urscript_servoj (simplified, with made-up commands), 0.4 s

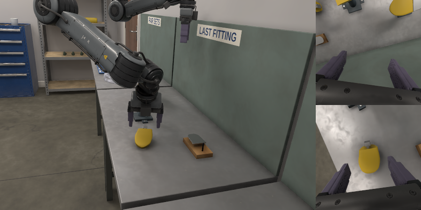R joints -10 6 14 75 -69 -60 127, 264 -225 878, -11 37 -92, 98 21 -3, 84. L joints -7 1 -19 119 -4 -113 23, 355 122 1133, 0 0 -100, 0 100 0, 94. Torso joints 728. Base. Camera 426 -983 1243, -15 92 -36, 98 17 5
right: servoj([-0.1795, 0.1035, 0.2491, 1.3015, -1.1984, -1.0486, 2.2173])
right: rq_move(28)
left: servoj([-0.1167, 0.0106, -0.3400, 2.0812, -0.0751, -1.9679, 0.4082])
left: rq_move(0)
set_torso([0.728])
set_base([0.000, 0.000, 0.0000])

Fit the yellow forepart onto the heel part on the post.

right: servoj([-0.1657, 0.1239, 0.2122, 1.2314, -1.1011, -1.0071, 2.1390])
